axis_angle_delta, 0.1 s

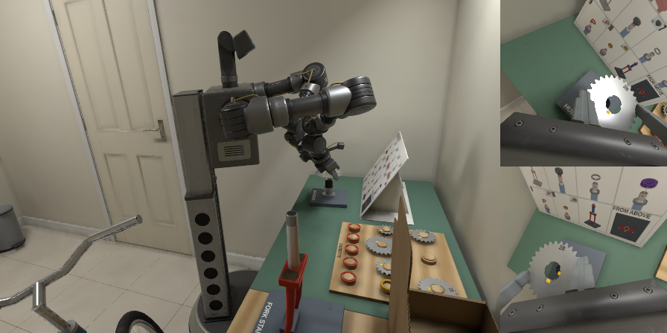R 462 -30 898, 51 24 -82, 23 -96 -15, 0. L 432 93 900, 57 2 -82, 25 -96 15, 0. Base. Camera 79 -1183 1390, 2 94 -33, 100 -5 -8

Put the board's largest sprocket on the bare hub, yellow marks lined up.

right position: -0.1 0.6 -0.3; rotation: 0.97 0.15 0.20 1.5; gripper: 0.0
left position: 0.1 -0.7 -0.4; rotation: -0.93 -0.19 -0.30 1.5
base: 0.0 0.0 0.0
